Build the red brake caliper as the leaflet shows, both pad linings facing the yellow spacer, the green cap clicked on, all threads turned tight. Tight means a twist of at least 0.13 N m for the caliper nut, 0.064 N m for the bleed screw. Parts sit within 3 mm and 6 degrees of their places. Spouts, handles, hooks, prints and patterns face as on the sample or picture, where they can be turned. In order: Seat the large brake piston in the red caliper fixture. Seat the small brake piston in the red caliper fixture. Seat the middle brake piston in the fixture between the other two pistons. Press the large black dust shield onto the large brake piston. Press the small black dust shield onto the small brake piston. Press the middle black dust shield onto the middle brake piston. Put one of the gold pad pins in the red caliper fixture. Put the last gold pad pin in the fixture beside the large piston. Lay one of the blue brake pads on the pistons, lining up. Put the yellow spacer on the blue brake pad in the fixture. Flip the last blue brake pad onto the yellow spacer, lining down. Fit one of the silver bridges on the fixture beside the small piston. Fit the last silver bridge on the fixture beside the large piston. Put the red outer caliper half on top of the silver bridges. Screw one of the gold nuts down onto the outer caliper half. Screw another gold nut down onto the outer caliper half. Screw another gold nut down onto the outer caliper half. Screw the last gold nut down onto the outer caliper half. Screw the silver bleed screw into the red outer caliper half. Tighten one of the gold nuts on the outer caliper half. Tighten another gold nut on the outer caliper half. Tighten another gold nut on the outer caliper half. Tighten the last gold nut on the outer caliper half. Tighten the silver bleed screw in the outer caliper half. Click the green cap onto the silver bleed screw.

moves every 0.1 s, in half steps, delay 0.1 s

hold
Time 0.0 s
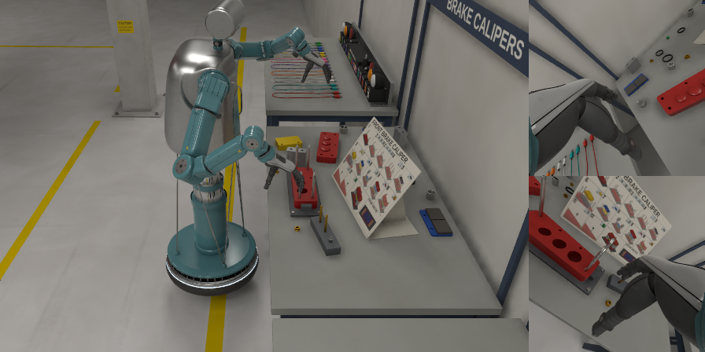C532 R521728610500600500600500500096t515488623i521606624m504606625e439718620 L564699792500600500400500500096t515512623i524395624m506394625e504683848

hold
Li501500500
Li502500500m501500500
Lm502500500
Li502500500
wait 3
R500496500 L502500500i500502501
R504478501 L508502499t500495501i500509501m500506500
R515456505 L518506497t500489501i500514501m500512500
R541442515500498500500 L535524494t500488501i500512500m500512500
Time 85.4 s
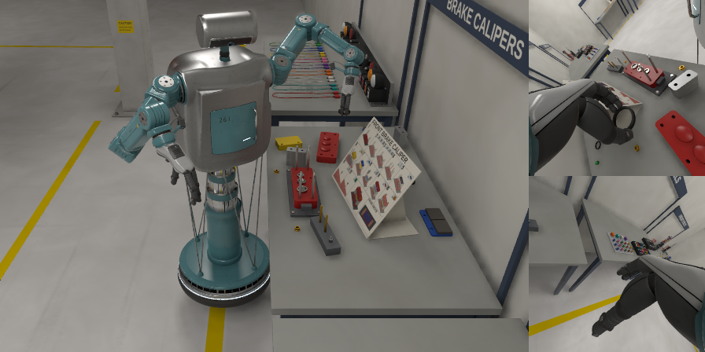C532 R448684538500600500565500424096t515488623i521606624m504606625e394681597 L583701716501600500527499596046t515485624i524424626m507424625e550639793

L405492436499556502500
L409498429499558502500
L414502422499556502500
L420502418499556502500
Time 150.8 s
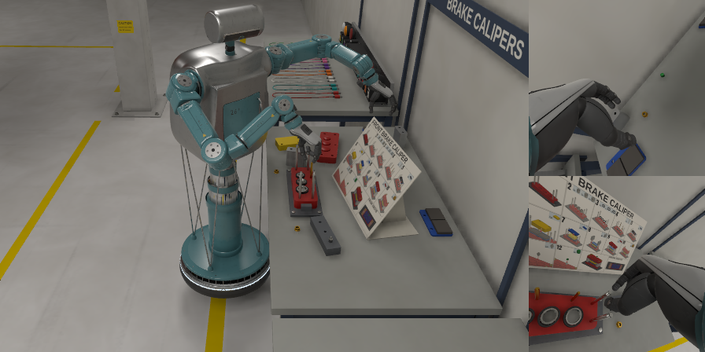C532 R543707630503600506586501449009t515530624i515564626m507543571e463697615 L632717746500600500401500511067t515494625i524412625m507412625e567662811

R460414442498502503500m499500502e471420447 L504566594
R456420434496504502500m499500502e458420448 L506566595
R450436425m500500502e449442458 L505566592e471492523
R445452419499502502500m500500502e435452463 L504566584
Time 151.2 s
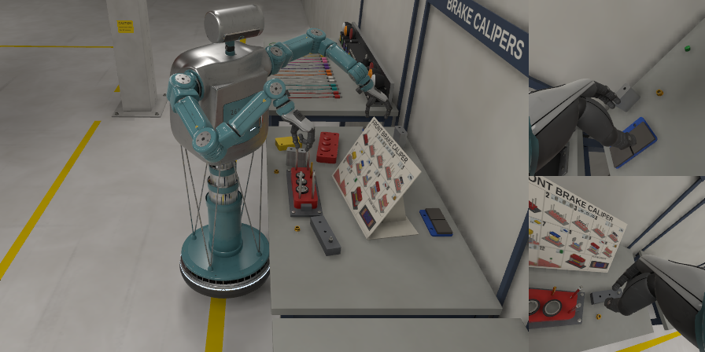C532 R534690617502600503585500448009t515530624i515564626m506543573e455682605 L633731766500600500400500504067t515494625i524412625m507412625e560659817

R442472412499502502500e424468468 L503562558500498500500
R439486410499504502500 L500552534
R439496407 L500532514
R437500406497502500500
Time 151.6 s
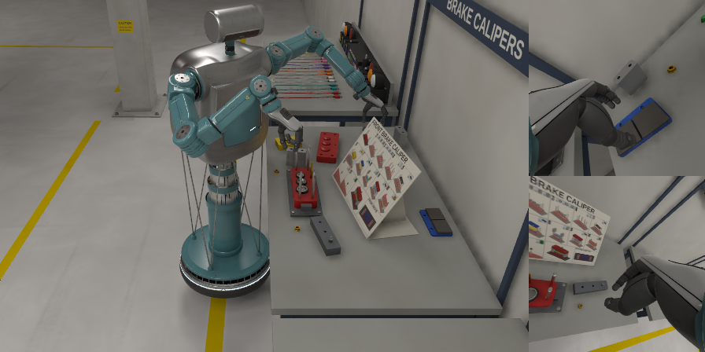C532 R522684598501600503584501446009t515530624i515564626m506543574e440678600 L634743777500600500400500503067t515494625i524412625m506412625e559660818

R436500407497502500500
R436500407497504500500
R439500407
R439502407497502500500
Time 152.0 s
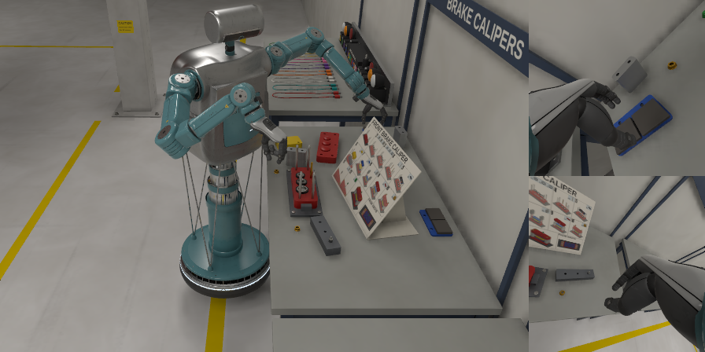C532 R508684578501600501583500445009t515530624i515564626m506543574e428677598 L634744777500600500400500503067t515494625i524412625m506412625e559660817

R439502410
R441500414499502502500
R452500429499502502500
R466500448
